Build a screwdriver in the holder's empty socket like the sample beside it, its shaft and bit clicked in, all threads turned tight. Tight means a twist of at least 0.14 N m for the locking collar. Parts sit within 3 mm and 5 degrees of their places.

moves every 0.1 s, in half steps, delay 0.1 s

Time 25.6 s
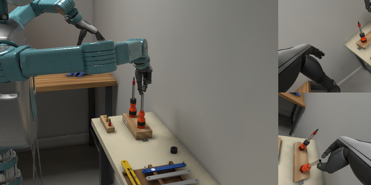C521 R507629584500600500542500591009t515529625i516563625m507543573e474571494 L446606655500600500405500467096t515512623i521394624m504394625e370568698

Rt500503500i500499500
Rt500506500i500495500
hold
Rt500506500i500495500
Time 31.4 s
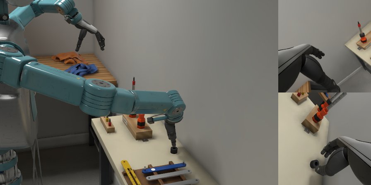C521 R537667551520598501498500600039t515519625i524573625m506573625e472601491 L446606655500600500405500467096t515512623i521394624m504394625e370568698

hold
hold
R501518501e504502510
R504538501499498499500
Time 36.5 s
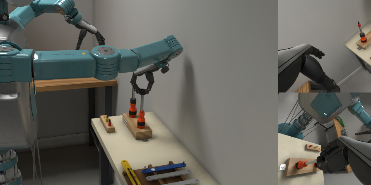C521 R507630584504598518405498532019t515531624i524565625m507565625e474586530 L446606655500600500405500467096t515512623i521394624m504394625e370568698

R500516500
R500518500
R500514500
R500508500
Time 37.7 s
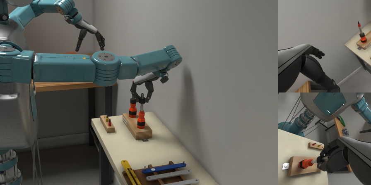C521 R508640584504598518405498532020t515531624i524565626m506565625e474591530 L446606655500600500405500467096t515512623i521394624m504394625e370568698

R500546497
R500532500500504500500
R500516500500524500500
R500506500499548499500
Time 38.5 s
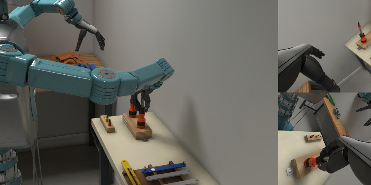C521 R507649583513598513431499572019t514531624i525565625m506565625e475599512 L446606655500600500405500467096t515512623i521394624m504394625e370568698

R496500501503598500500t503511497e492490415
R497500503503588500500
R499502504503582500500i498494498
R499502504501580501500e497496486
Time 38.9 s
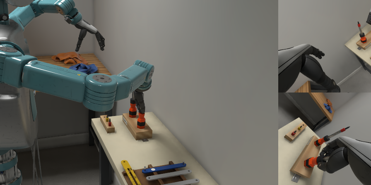C521 R507649583519598502492499600018t515531624i525565625m506565625e474598494 L446606655500600500405500467096t515512623i521394624m504394625e370568698

R497502503501580501500
R500502503500584500500
R501502504500594500500
R503502506500608500500
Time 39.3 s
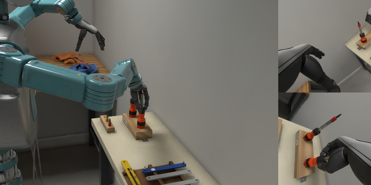C521 R507649584517598492549499587019t514531624i524565625m506565625e474598494 L446606655500600500405500467096t515512623i521394624m504394625e370568698

R503502506501618499500e508514591
R504502504499622499500
R506500503499622499500
R506502503499622499500e486506622
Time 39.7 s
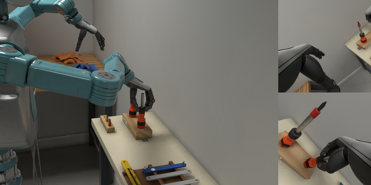C521 R507649584505598483598498521019t514531624i524564625m506564625e475601511 L446606655500600500405500467096t515512623i521394624m504394625e370568698

R503504500497622500500e483472622
R503502500497620500500e479448617
R501500499497584500500e480458579
R501500499500536500500
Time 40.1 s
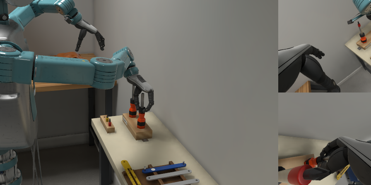C521 R507649585491598484581498441019t514531624i524564625m506564625e472596535 L446606655500600500405500467096t515512623i521394624m504394625e370568698

Rt504510497i499495499m500496498
R500500500500500500500t503508498i499497499m501497499
hold
Ri499496499
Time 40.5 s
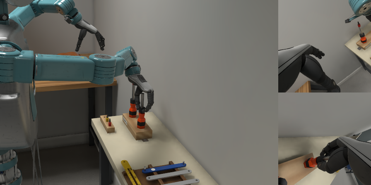C521 R507649584489598485576498435019t515531624i524565625m506565625e471594539 L446606655500600500405500467096t515512623i521394624m504394625e370568698

R500500500500498500500t501505499i500497500m500498499
R500500500500494500500t500501500i500499500m500499500
R500500500500492500500t500499500i500501500m499500500e504488493
R500502500501492499500t500499500i500502500m500501500e506484492
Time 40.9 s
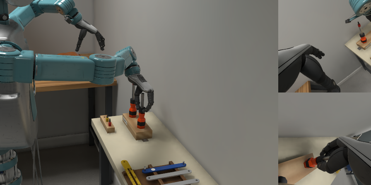C521 R507649585490598484578498437021t515530624i524565625m506566625e471594539 L446606655500600500405500467096t515512623i521394624m504394625e370568698

R500502500501476499500t500498500i500502500m500502500e510486473
R499500499507440499500t500498500i500503500m500503500
R499500496511408497500t500497500m500503500
R497500494513396499500t500497500i500501500
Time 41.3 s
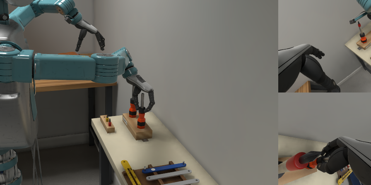C521 R507649585496599485593498463026t515527624i524568625m506568625e474591532 L446606656500600500405500467096t515512623i521394624m504394625e370568698

R499498496513394501500m500500499
R500498497513394504500m500499500
R500498497511396506500t501499500m500500501e495494395
R501500499508400509500m500501501
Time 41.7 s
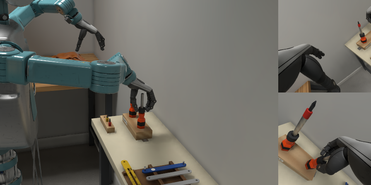C521 R507649584503600494592500539029t515525624i524569625m506569625e476590507 L446606655500600500405500467096t515512623i521394624m504394625e370568698

R503498500507406510500t500499500i500501500
R503500500506414506500t500499500
R504498501504420501500
R503498500501422501500
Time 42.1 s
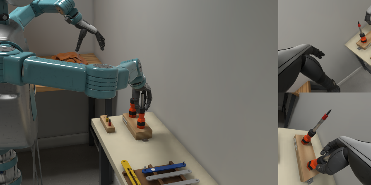C521 R507649584500600499548501588031t515524624i524570625m506570626e475589495 L446606655500600500405500467096t515512623i521394624m504394625e370568698

R503498500501420501500
R501500501500418500500e501542535
R500500500500410500500
R499502499500400500500
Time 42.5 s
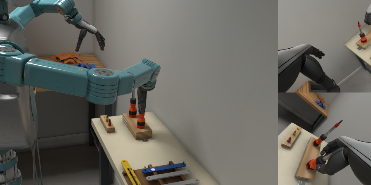C521 R507649584500600499492501600031t515524624i524570625m506570626e475594499 L446606655500600500405500467096t515512623i521394624m504394625e370568698

R499500501500402500500
R500500503500412500500
R500500500499424499500
R499500499499452499500
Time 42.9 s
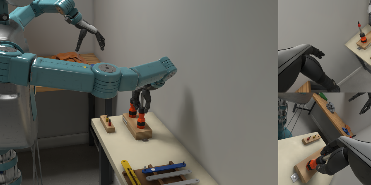C521 R507649584499600501432499573031t515524624i524570625m506570626e475597519 L446606655500600500405500467096t515512623i521394624m504394625e370568698

R500500500499480499500
hold
hold
R501500499499506499500t500503500i500498500m500497500
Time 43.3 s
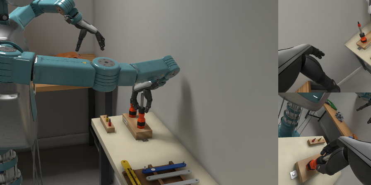C521 R507649584500600500422499562031t515524624i524570625m506570626e474596529 L446606655500600500405500467096t515512623i521394624m504394625e370568698

R500500500499508499500t500505500i500495500m500495500
R500500500500510500500t500505500m500495500
R500500500500516500500t500504500i500495500m500494500
R503500500500542500500t500501500i500495500
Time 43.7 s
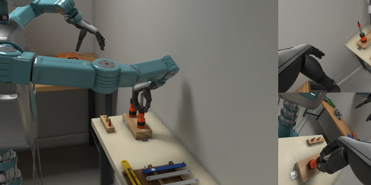C521 R507649584500600500426500567022t515528624i524566625m506565626e474596527 L446606655500600500405500467096t515512623i521394624m504394625e370568698

R503500500500572500500t500504499i499499500m500498499e509510395
R501500499501590499500t501510497i499498499m500498498
R499500499501594499500t502514496i499496498m500497497
R500500500501596499500t503512497i499494498m500496498
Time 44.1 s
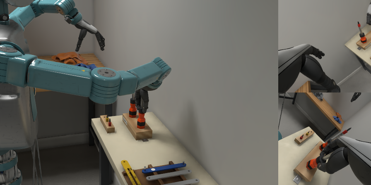C521 R508649584501600499469501595019t514530624i524565625m506563625e476598509 L446606655500600500405500467096t515512623i521394624m504394625e370568698

R499498501503592500500i499493498m500494498e493474436
R499498501503586500500
R500500503503582500500e497486480
R501500501501586501500t502512497
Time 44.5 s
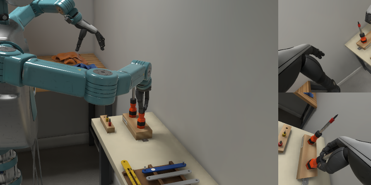C521 R507649584501600499533501594018t514530624i524564625m506562625e474594495 L446606655500600500405500467096t515512623i521394624m504394625e370568698

R501500501501588501500
R501500501501594499500
R503500500501606499500
R503500500501618499500
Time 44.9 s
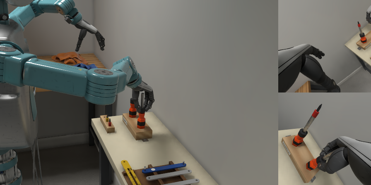C521 R507649584500600499584500555018t514530624i524564625m506562625e475594497 L446606655500600500405500467096t515512623i521394624m504394625e370568698

R503500500499622499500e505510599
R501500499499622499500
R501500499499622499500t504512497e490510612
R500502497497622500500e483488613
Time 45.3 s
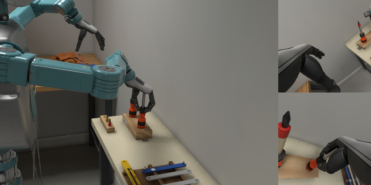C521 R508649584501600500596499472018t514530624i524564625m506562625e476597515 L446606655500600500405500467096t515512623i521394624m504394625e370568698

R497502497497622500500e477458613
R497500497499604499500e476454595
R499498499499558499500
hold
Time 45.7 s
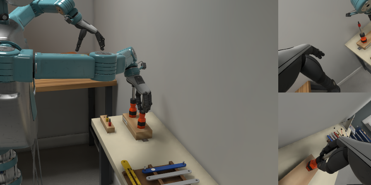C521 R507649584500600499548499413018t515530624i524564625m506562625e472591537 L446606656500600500405500467096t515512623i521394624m504394625e370568698

hold
hold
hold
R501500499500496500500t502507498i499496499m500498499
R501500499500492500500t500501500i500499500m500499500
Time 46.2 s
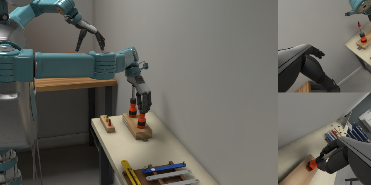C521 R507649583500600499546499411018t515530624i524564625m506562625e471591539 L446606655500600500405500467096t515512623i521394624m504394625e370568698

R501500499500492500500t500499500i500501500m500501500
R500500500500484500500t500499500i500502500m500502500
R501500501500446500500t500498500i500502500m500503500e517482458
R501500501500406500500t500498500i500503500m500503500
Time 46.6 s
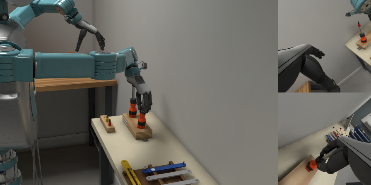C521 R508649583500600499553499415021t515528624i524566625m506563625e472591537 L446606655500600500405500467096t515512623i521394624m504394625e370568698

R500500500500386500500t500496500i500503500m500503500
R499498501500380503500t500497500i500502500e517474395
R499500501500380503500
R499500501500382503500m500501500e502484397
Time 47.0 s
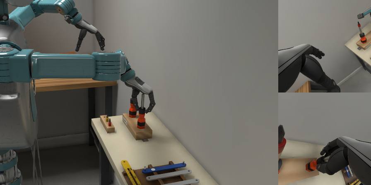C521 R508649584501600499597499475028t515525624i524569625m506567625e476585519 L446606655500600500405500467096t515512623i521394624m504394625e370568698

R499500501501384501500m500502500
R500498500501386501500e493488425
R500500500501402501500e493482450
R501498501501418501500m500501500
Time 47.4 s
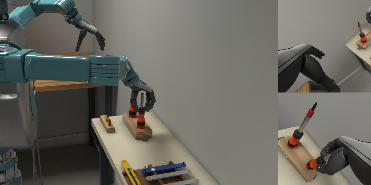C521 R507649584500600498582501557030t515524624i524569625m506569625e476583500 L446606655500600500405500467096t515512623i521394624m504394625e370568698

R501498501501426501500
R503498500501428501500
R503500500500430500500
R500500500500430500500e501556510
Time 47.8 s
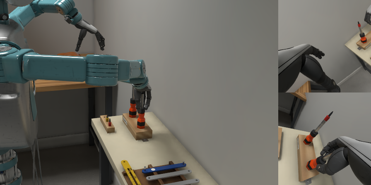C521 R507649584500600499539501592030t515524624i524569625m506570625e475582496 L446606655500600500405500467096t515512623i521394624m504394625e370568698

R499500501500424500500e500576525
R501502499500410500500e501574555
R500502500500398500500
R497502500500404500500
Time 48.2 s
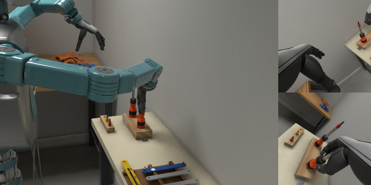C521 R508649584500600499483501599030t515524624i524569625m506570625e475595502 L446606655500600500405500467096t515512623i521394624m504394625e370568698

R499500501499414499500
R500498500499424499500
R500498500499450499500
hold
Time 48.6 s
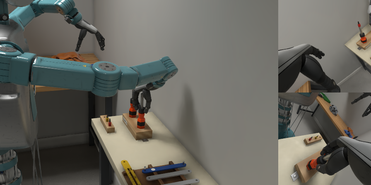C521 R507649584500600500428500569030t515524624i524569625m506570625e475596524 L446606655500600500405500467096t515512623i521394624m504394625e370568698

hold
hold
R501500501499504499500t500502500i499497500m500498500
R501500501500508500500t500505500i499495500m500496500
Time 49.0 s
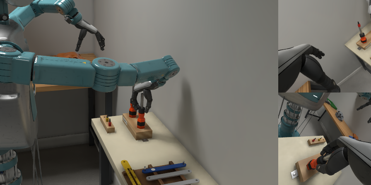C521 R507649584500600500422500563030t515524624i524569625m506570625e474596528 L446606655500600500405500467096t515512623i521394624m504394625e370568698

R501500499500510500500i500495500m500496500
R501500499500514500500t500504500i500495500m500495500
R500500500499542499500t500504500i500496500m500495500
R500500500499574499500t500502500i500498500m500500499e510508394
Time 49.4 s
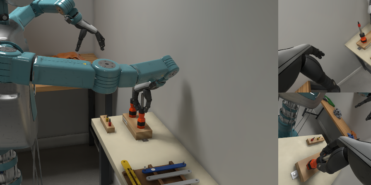C521 R507649584500600499427501568022t515528624i524565626m506566625e475596525 L446606655500600500405500467096t515512623i521394624m504394625e370568698

R500500497501590499500t501507498i499497499m500499499
R501502499503594500500t502512496i499495498m500496498
R501500501503596500500t502512496i499494497m500494498e494484418
R501500501503592500500t502512497i499492498m500493498
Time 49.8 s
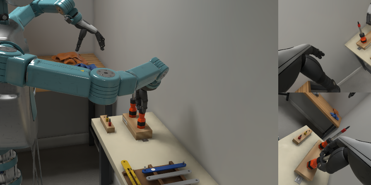C521 R507649584501600498477502597020t514530624i524564626m506565625e475597504 L446606655500600500405500467096t515512623i521394624m504394625e370568698

R500500500503586500500
R500500500503584500500
R500500500500584500500
R503500500500586500500
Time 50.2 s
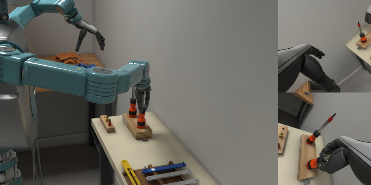C521 R507649584501600499540501592019t514530624i525563626m507564625e474592494 L446606655500600500405500467096t515512623i521394624m504394625e370568698

R503500500501590499500
R503500500501604499500
R503500500501616499500
R503500500501620499500
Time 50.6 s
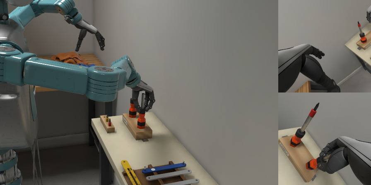C521 R507649584500600499588501547018t514530624i525563626m507564625e475593500 L446606655500600500405500467096t515512623i521394624m504394625e370568698

R503500500501620499500
R501500499499620499500t504513497e491512610
R499502499497620500500e486484613
R497502500499620499500e480458613
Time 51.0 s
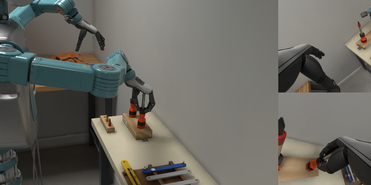C521 R508649583500600500593500463018t514530624i525563626m507564625e475597520 L446606655500600500405500467096t515512623i521394624m504394625e370568698

R499500499499606499500e474454599
R501500499500564497500
R501500499
R500500497500502500500
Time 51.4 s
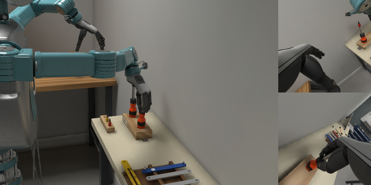C521 R508649584500600499547499412018t515530624i525563626m507564625e471590539 L446606656500600500405500467096t515512623i521394624m504394625e370568698

hold
R500500500
R501500501500498500500t501507498i499496499m500497499
R500500500500494500500t500501500i500499500m500499500
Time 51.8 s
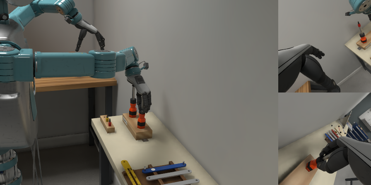C521 R507649583500600499546499411018t516530624i525563626m507564625e471590539 L446606655500600500405500467096t515512623i521394624m504394625e370568698

R500500500500492500500t500499500i500501500m500501500
R500500500500492500500t500499500i500502500m500502500
R501500501500470500500t500498500i500502500m500502500
R501500501500428500500t500498500i500503500m500503500e521476442
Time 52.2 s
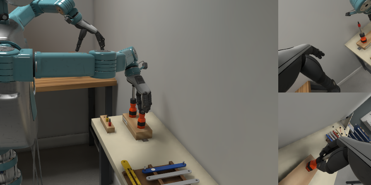C521 R508649583500600499550499413022t515528625i525565626m507565625e472590538 L446606655500600500405500467096t515512623i521394624m504394625e370568698

R501500499500394500500t500495500i500505500m500505500
R500500500499382501500t500496500i499504500m500503500
R499500501500382503500e514476398
R499500501500382503500t499500500i499501499
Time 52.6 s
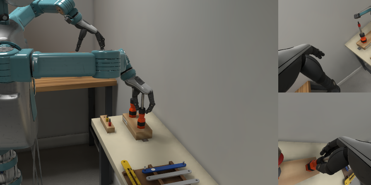C521 R508649583501600499593499463031t515524625i525569626m507570625e476585522 L446606655500600500405500467096t515512623i521394624m504394625e370568698

R500498500501382501500t500501500i500500499e499486397
R500498500501384501500
R500500500501392501500e492484435
R500502500501408501500
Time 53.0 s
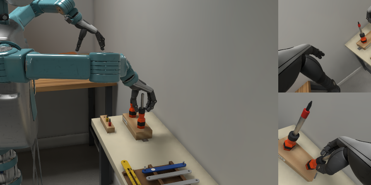C521 R507649584500600498589501546031t515524625i524570625m507570625e476582502 L446606655500600500405500467096t515512623i521394624m504394625e370568698

R503498500501424501500
R503498500501430501500
R503498500500432500500
R501500501500432500500
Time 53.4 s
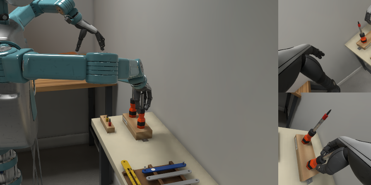C521 R507649584500600499546501589031t515524625i524570625m507570625e475581496 L446606655500600500405500467096t515512623i521394624m504394625e370568698

R500500503500430500500e501560513
R499500501500422500500e501578530
R500502497500408500500e501570558
R500502497500400500500
